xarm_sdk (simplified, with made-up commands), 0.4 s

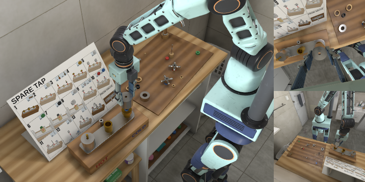R 358 286 198, 0 0 -100, -14 -99 0, 49. Base. Camera -144 858 1126, 40 -51 -76, -79 -61 -1
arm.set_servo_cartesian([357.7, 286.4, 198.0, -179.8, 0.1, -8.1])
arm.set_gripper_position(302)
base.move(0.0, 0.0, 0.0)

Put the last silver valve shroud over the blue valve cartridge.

arm.set_servo_cartesian([358.0, 286.8, 168.6, -179.8, 0.0, -8.1])
arm.set_gripper_position(237)
base.move(0.0, 0.2, 0.0)
